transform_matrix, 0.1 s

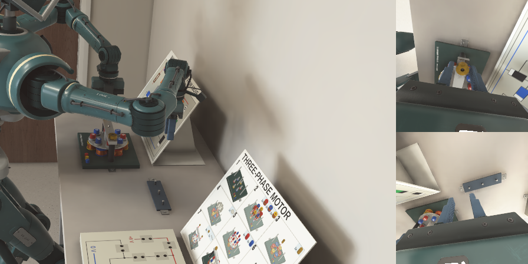R 434 -282 177, 0 0 -100, -39 -92 0, 36. L 390 67 116, 0 1 -100, 93 -36 0, 37. Base. Camera -470 -1583 896, 56 72 -41, 82 -56 13
right matrix: 0.921 -0.391 -0.003 0.434 -0.391 -0.921 -0.003 -0.282 -0.002 0.004 -1.000 0.177; gripper: 0.036
left matrix: 0.363 0.932 0.000 0.390 0.932 -0.363 0.006 0.067 0.006 -0.002 -1.000 0.116; gripper: 0.037
base: 0.000 0.000 0.000

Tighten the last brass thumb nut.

right matrix: 0.921 -0.390 -0.004 0.434 -0.391 -0.921 -0.003 -0.281 -0.002 0.004 -1.000 0.177
left matrix: 0.362 0.932 -0.001 0.390 0.932 -0.362 0.005 0.067 0.005 -0.003 -1.000 0.116; gripper: 0.000
